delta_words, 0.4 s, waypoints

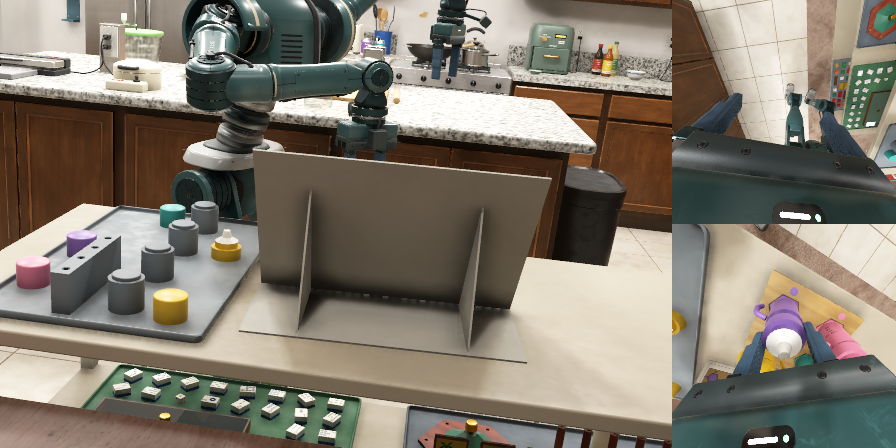R 80 360 1451, 0 100 0, 85 1 52, 53. L 288 184 1960, 0 100 0, -47 0 -88, 110. Base. Camera 494, 2 29 96, 100 -8 0

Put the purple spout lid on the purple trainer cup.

R down 8 tipaway 0 close 10 L right 0 B500500500
